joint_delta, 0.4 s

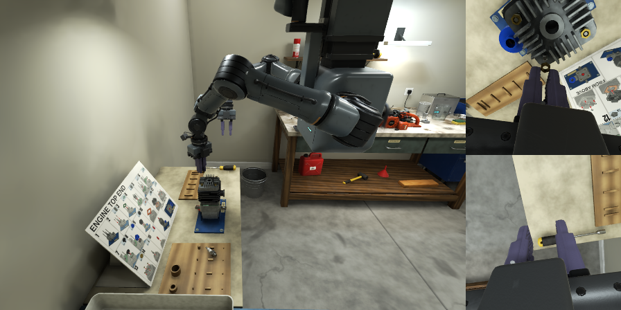R joints 123 72 -126 120 -70 17 48, 399 -326 302, 0 26 -97, 100 0 0, 30. L joints 111 -7 -129 81 -52 27 -45, 501 -41 247, 0 0 -100, 71 70 0, 9. Torso joints 721. Base. Camera 354 832 772, 1 -89 -46, -100 -1 0

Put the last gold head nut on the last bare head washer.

R499500500500501499500500 L469498505481488480486497 T501 B500500500
